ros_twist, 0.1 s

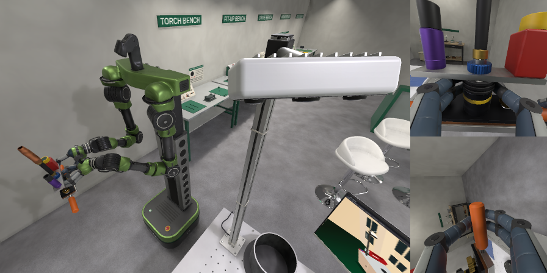R 530 -112 1173, 84 -13 -52, -52 5 -85, 16, tips 0 -16 145, 12 16 146, -12 17 146. L 558 23 1218, 98 -14 -14, -14 -99 2, 39, tips 0 27 144, 12 -29 147, -12 -28 146. Base. Camera 517 876 1866, -62 -52 -59, -65 76 1

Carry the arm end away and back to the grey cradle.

right_twist: {linear: {x: 0.000, y: 0.000, z: 0.000}, angular: {x: 0.00, y: 0.00, z: 0.00}}
right_gripper: {position: 0.001}
right_thumb: {thumb_x: 0.000, thumb_y: 0.000, thumb_z: 0.000}
right_index: {index_x: 0.000, index_y: 0.000, index_z: 0.000}
right_middle: {middle_x: 0.000, middle_y: 0.000, middle_z: 0.000}
left_twist: {linear: {x: 0.000, y: 0.000, z: 0.000}, angular: {x: 0.00, y: 0.00, z: 0.00}}
left_gripper: {position: 0.024}
left_thumb: {thumb_x: 0.000, thumb_y: 0.000, thumb_z: 0.000}
left_index: {index_x: 0.000, index_y: 0.000, index_z: 0.000}
left_middle: {middle_x: 0.000, middle_y: 0.000, middle_z: 0.000}
cmd_vel: {linear: {x: 0.291, y: -0.011}, angular: {z: 0.00}}
